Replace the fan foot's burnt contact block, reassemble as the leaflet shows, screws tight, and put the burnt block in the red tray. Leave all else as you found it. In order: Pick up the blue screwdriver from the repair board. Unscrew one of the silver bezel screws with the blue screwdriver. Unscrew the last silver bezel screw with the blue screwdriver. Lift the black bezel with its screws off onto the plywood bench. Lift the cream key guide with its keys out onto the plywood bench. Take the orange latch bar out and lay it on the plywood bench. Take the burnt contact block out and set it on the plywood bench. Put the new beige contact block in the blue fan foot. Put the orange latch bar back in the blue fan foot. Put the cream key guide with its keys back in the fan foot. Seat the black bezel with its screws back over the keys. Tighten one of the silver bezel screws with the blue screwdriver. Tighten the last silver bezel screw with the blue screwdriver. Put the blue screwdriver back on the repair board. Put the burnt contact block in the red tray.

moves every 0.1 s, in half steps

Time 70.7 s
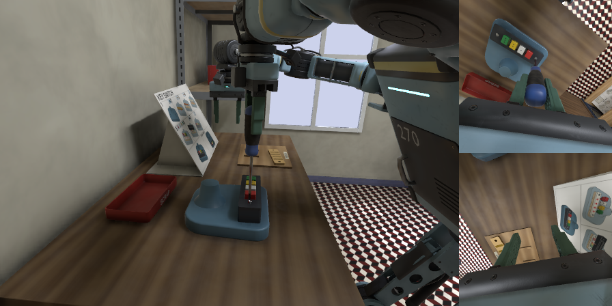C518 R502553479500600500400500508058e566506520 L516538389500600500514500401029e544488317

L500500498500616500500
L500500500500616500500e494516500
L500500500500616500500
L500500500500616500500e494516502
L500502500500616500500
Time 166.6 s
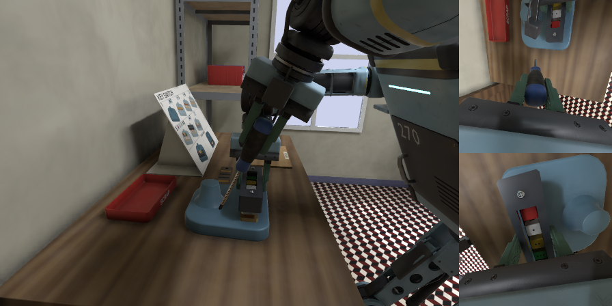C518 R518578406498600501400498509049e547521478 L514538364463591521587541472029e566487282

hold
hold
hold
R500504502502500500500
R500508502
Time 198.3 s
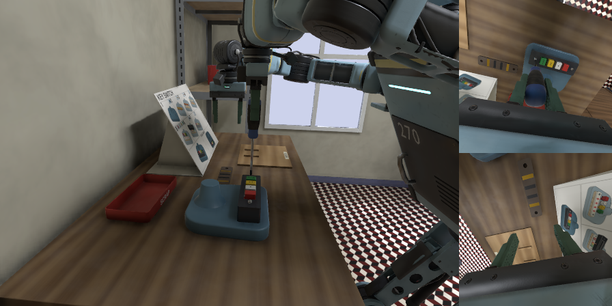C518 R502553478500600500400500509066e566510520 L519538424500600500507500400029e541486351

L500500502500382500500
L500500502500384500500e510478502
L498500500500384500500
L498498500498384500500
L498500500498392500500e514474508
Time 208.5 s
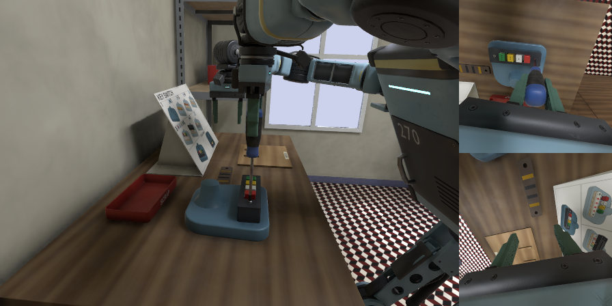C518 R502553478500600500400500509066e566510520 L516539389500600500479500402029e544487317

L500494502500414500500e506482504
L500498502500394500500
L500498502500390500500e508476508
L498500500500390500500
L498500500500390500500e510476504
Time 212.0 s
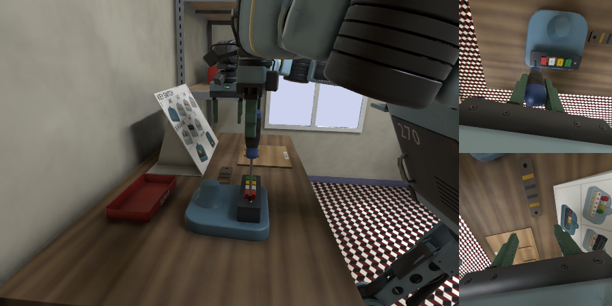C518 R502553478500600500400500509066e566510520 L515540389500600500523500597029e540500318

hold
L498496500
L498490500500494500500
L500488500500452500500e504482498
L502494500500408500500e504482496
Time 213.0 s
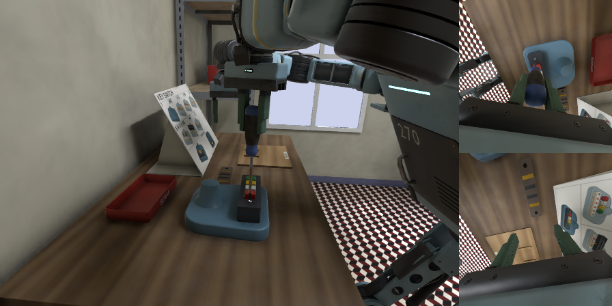C518 R502553478500600500400500509066e566510520 L515538389500600500411500546029e541495317

L502500500500384500500
L502500498498384500500
L502500500500384498500e506482500
L502500502500384498500
L502500500500384500500
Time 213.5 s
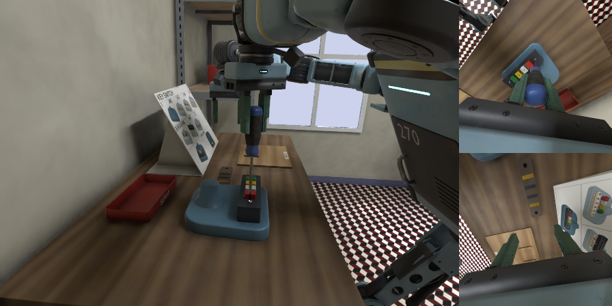C518 R502553478500600500400500509066e566511520 L516538389500600501419500442029e543491317

L502498502500384500500e506478504
L500498500500384498500
L500500502500384498500e508476504
L500502502498384500500
L500498502498384500500
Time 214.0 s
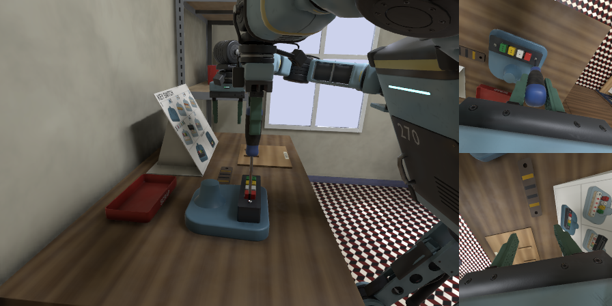C518 R502553478500600500400500509066e566511520 L516538389500600500514500401029e545485317

L500498502500384500500e510476502
L500500500500384500500
L500500500500384500500
L498500502500384500500e510474510
L498500502500392498500
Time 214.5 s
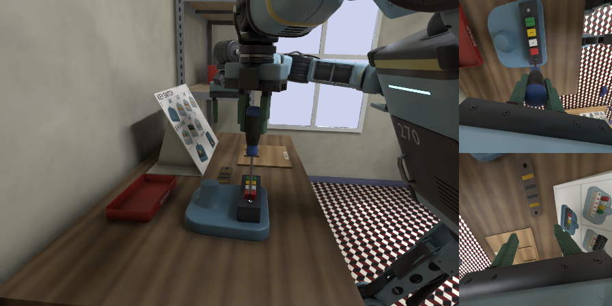C518 R502553478500600500400500509066e566510520 L516538390500600501594501466029e547479319

L500506500500432500500
L500514500500484500500
L500510498500544500500
L500506500500592500500e492518496
L500504500500614500500
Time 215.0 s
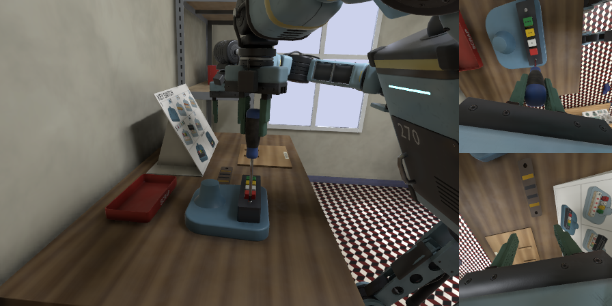C518 R502553478500600500400500509066e566510520 L516540390500600500582500443029e547479319

L500504498502618502500
L500504498502616500500e492524490
L500504498502618500500
L498504500502620502500
L498504498502618502500e494522492
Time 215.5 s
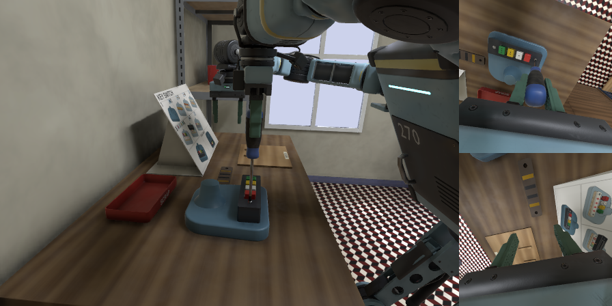C518 R502553478500600500400500509066e566510520 L516540389500600500488500401029e544486317

L498504498502618500500
L498504500502618502500e494520496
L496504500502618502500
L496504500502618500500e494522496
L496504500502618500500
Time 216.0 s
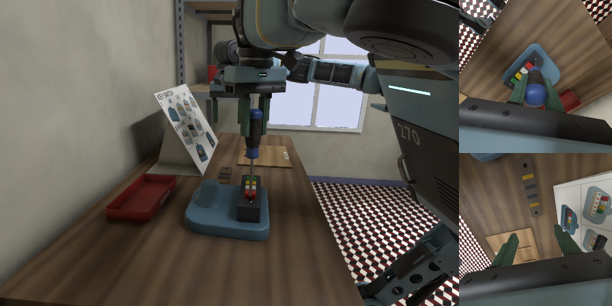C518 R502553478500600500400500509066e566511520 L516540389500600500406500465029e543491317

L498504500502618502500e496516496
L498504500502618502500
L496504500502618500500
L496504502502618500500e496518498
L498504502502618500500
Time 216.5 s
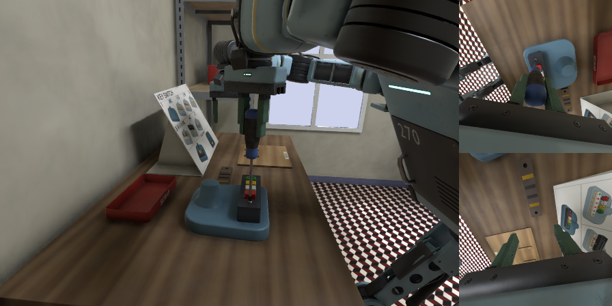C518 R502553478500600500400500509066e566510520 L515540389500600500426500567029e541496317

L498504502502618502500
L498504502502618502500e496516498
L498504502502618500500
L500504502502610500500e498512498
L500504502502568500500
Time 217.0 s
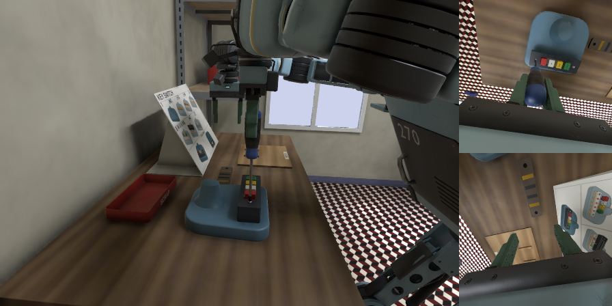C518 R502553478500600500400500509066e566511520 L515540389500600500519500598029e540499318

L500504500502526500500
hold
hold
L500496502
L500490500500492500500
L500488500500452500500
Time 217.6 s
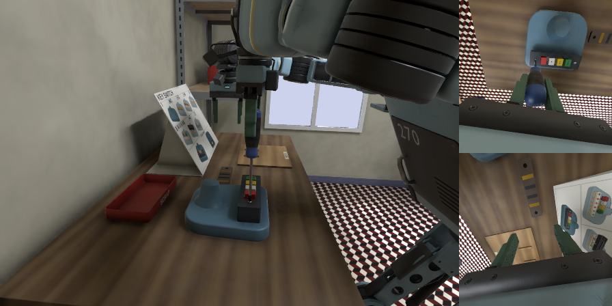C518 R502553478500600500400500509066e566511520 L515539389500600500521500598029e540499318

L500494498500408500500e502488496
L500498498500388500500
L500500498500384500500e506480498
L500502498498382498500
L502498500498384500500
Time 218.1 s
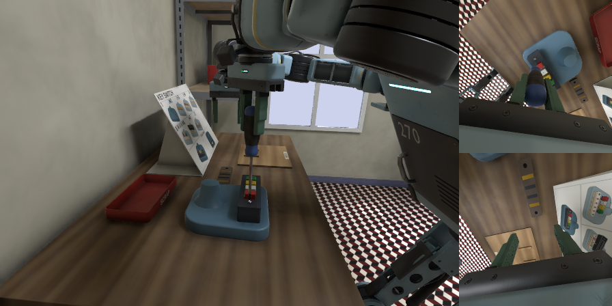C518 R502553478500600500400500509066e566510520 L515538389500600500430500571029e541495317

L502500500500386500500e506482498
L502498500500384500500
L502498498500382498500
L502498500500384498500e506482500
L502500500498384500500
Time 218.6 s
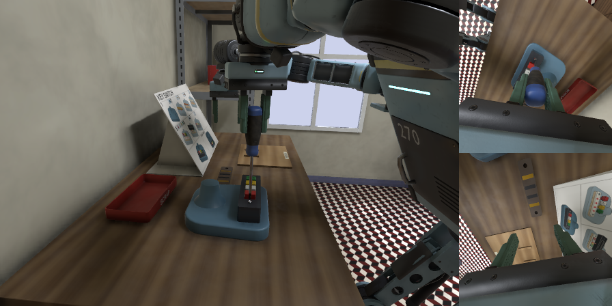C518 R502553478500600500400500509066e566510520 L516538389500600501404500472029e543491317

L502500502498384500500e508478500
L502500502500384500500
L500500502500384500500e506482502
L500500502500384498500
L500498502500384500500e508476506
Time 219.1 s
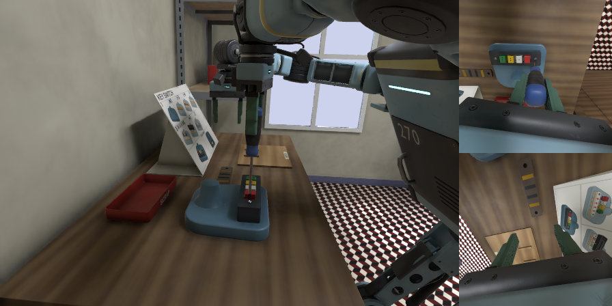C518 R502553478500600500400500509066e566510520 L516538389500600500481500402029e544486317

L500498502500384500500
L500498502500382500500e510474506
L500500500500382498500
L500500500500384500500e510474508
L500500500498384500500
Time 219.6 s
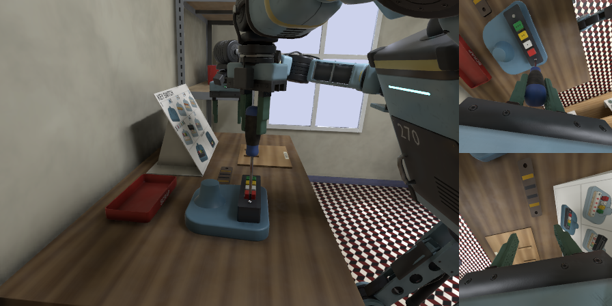C518 R502553478500600500400500509066e566510520 L516538389500600501579500438029e547479319

L498500500498392500500e510474510
L498508500500432500500
L500514500500484500500
L502512500500546500500
L500504500500592500500e492522492
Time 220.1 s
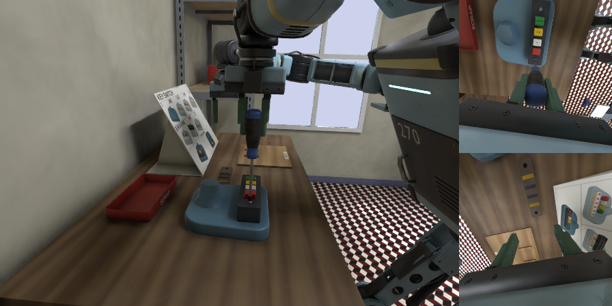C518 R502553478500600500400500509066e566510520 L516540390499600500596501471029e548477320

L500504500502614500500
L500504498502618500500e490526490
L500504498502618500500
L500504498502618500500
L498504498502618500500e492524494
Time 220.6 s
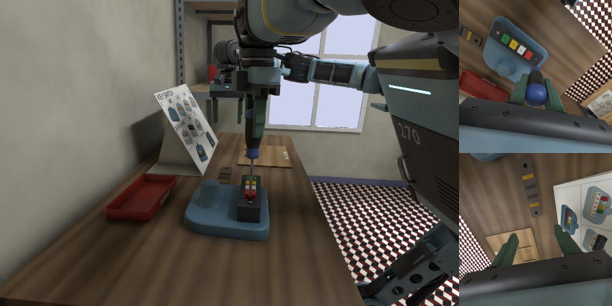C518 R502553478500600500400500509066e566510520 L516540389500600500521500402029e545484318

L498504498502618500500
L498504500502618502500e492524496
L498504500502618502500
L498504498502618502500e494518496
L496504498502618500500
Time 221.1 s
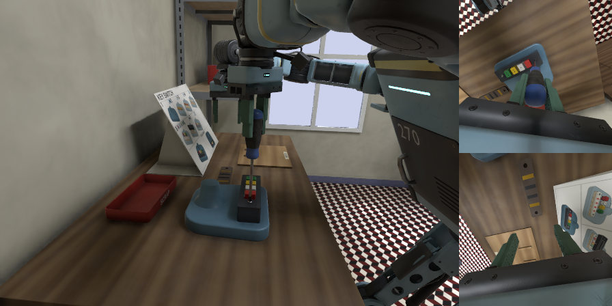C518 R502553478500600500400500509066e566510520 L516540389500600500423500436029e543489317

L496504500502618500500
L496504500502618502500e494522498
L498504500502618502500
L498504502502616502500e496516498
L496504502502618502500
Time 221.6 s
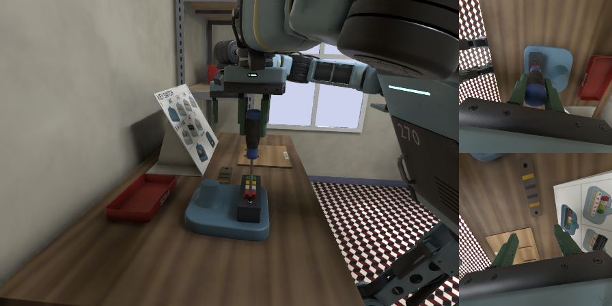C518 R502553478500600500400500509066e566510520 L516540389500600500408500539029e542494317

L496504502502618500500e496518498
L498504502502616500500
L498504502502618502500e496514500
L500504502502618502500
L500504502502610500500e496514502
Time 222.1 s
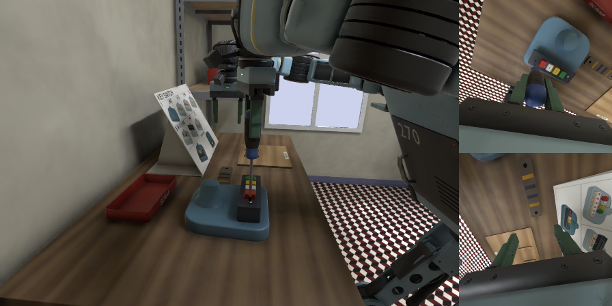C518 R502553478500600500400500509066e566510520 L515540389500600500493500600029e540498317

L498504502502568500500
L498504500502526500500
L500504500
hold
hold
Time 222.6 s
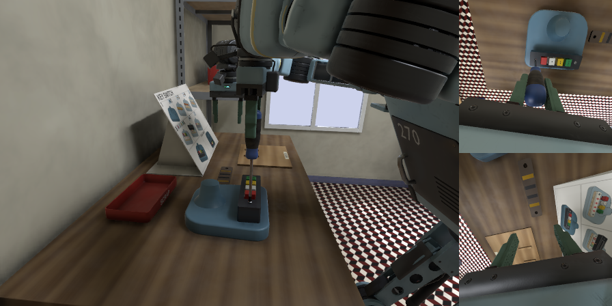C518 R502553478500600500400500509066e566510520 L515540389500600500523500597029e540499317

L498496500
L498488500500492500500
L500488500500452500500
L502494500500408500500e502486498
L500500498500388500500
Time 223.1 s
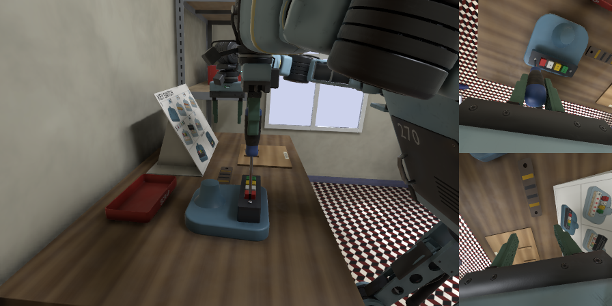C518 R502553479500600500400500509066e566510520 L515538389500600501488499599029e540498317

L500500498500384500500e508480496
L502502498498384498500
L502496498498384498500
L500496500500384500500e506480498
L502500500500384500500
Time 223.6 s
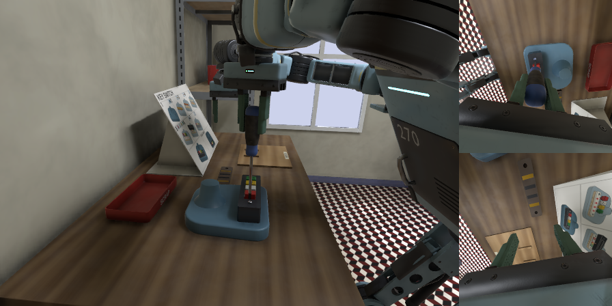C518 R502553479500600500400500509066e566511520 L515538389500600501407500536029e542493317

L502500500500384500500e506480500
L502502500498382498500
L500498500500382498500e506480502
L502500500500384500500
L502498502500384500500e508478502
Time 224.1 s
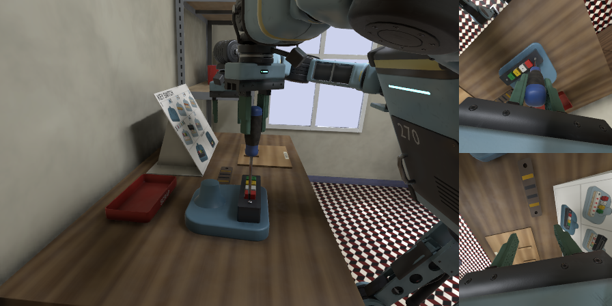C518 R502553478500600500400500509066e566510520 L516538389500600501425500433029e544488317

L502500502500384498500
L500498502500384500500e508478502
L500498502498384500500
L500500502498384498500e508476508
L500502500500384498500
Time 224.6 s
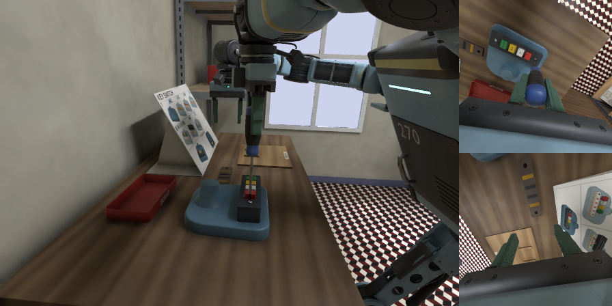C518 R502553478500600500400500509066e566510520 L516538389500600500524500403029e546482318

L500500502500384500500e512474504
L500498500500384500500
L498498502498384500500
L498500500498392500500e510474512
L498508500500432500500
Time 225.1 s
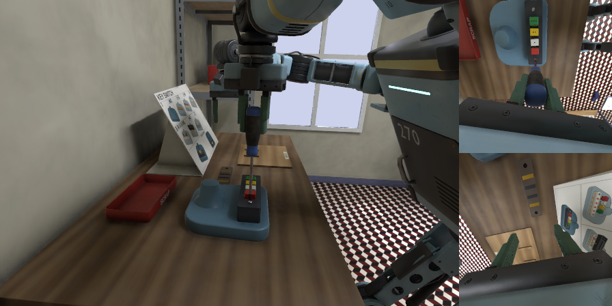C518 R502553478500600500400500509066e566510520 L515538389500600500597500475029e548476320

L502514500500484500500
L502512500500544500500
L500504500500592500500e490522494
L500504498502612500500
L500504498502618500500e490526490
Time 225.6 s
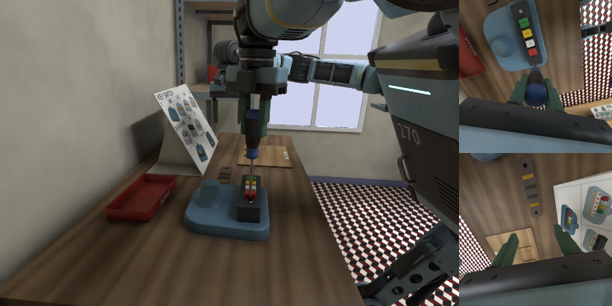C518 R502553479500600500400500509066e566510520 L516540389500600500576500435029e547479319

L500504498502618500500
L500504498502618500500e490526494
L498504498502618502500
L498504498502618502500e492524492
L498504500502618502500
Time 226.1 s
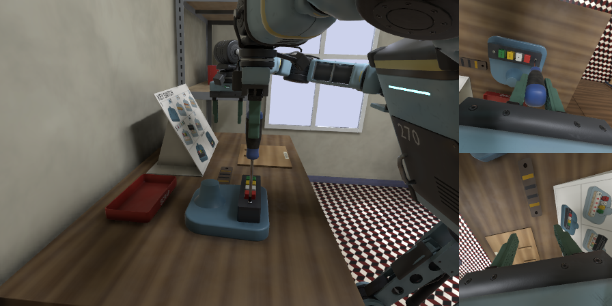C518 R502553478500600500400500509066e566510520 L516540389500600500477500403029e544486317

L498504500502618502500e492524496
L496504500502620500500
L496504500502610500500e496518494
L498504500502570502500
L498504500
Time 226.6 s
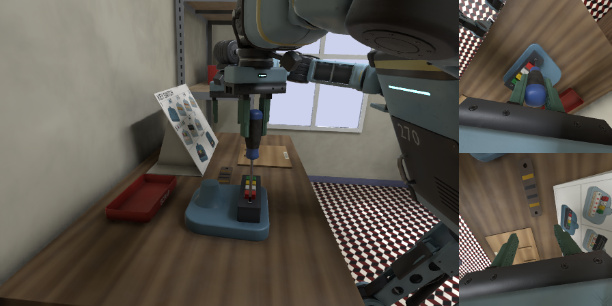C518 R502553478500600500400500509066e566511520 L516540389500600500408500461029e543490317

hold
hold
L498504500502530500500
L498506500502558500500
L498506500502566500500
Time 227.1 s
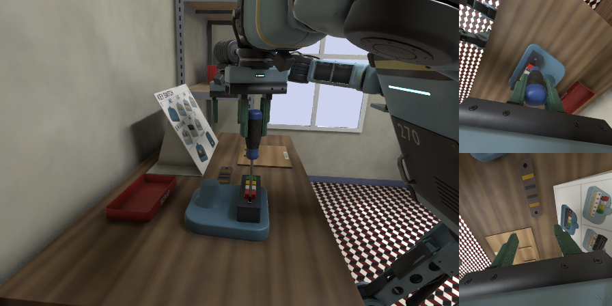C518 R502553478500600500400500509066e566511520 L516540389500600500402500482029e542492317

L498506500502568500500e498508498
L498506500502568500500
L498506502502568500500
L498506502502570500500
L498506502502570500500
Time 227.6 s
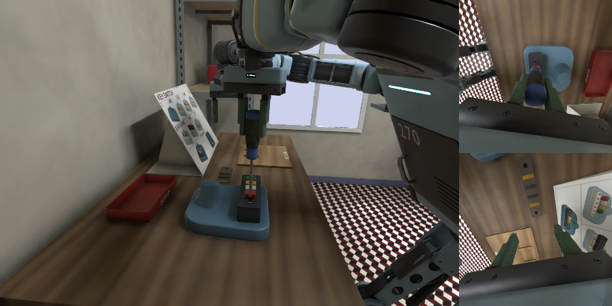C518 R502553478500600500400500509066e566510520 L515540389500600500410500543029e542494317

L498506502502570500500e498510498
L498506502502570500500
L498506502502570502500
L498506502502566500500
L498506500502552500500e500506496
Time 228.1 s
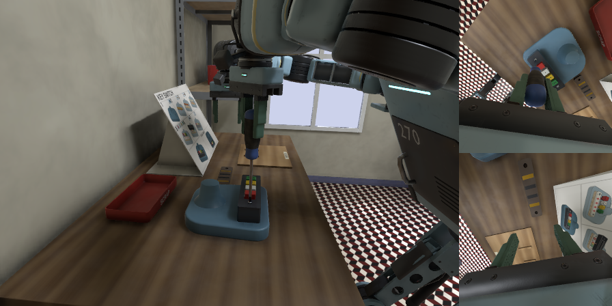C518 R502553478500600500400500509066e566510520 L515540389500600500451500587029e541497317

L500506500502536500500
L500506500502528502500
L500506502502528500500
L498506502500528500500
L500506502500526500500
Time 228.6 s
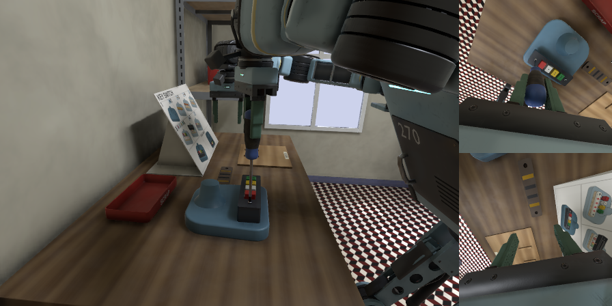C518 R502553478500600500400500509066e566510520 L515540389500600500475500597029e541497317

L500506500502526500500
L500500500500494500500
hold
hold
hold
hold
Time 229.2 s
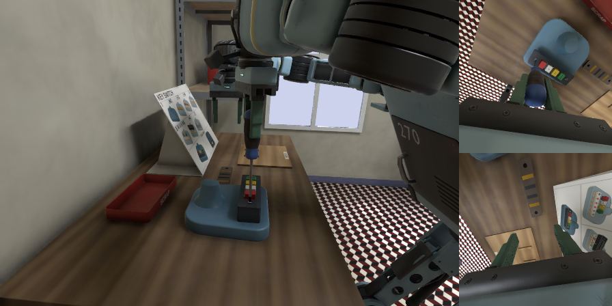C518 R502553478500600500400500509066e566510520 L515540389500600500475500597029e540498318

hold
R504490484496500500494 L500486500
R507478466490498500500 L500472500502502500500
R509466448486498500500 L500458504510504502500
R512460434482498500500 L498454512522506503500
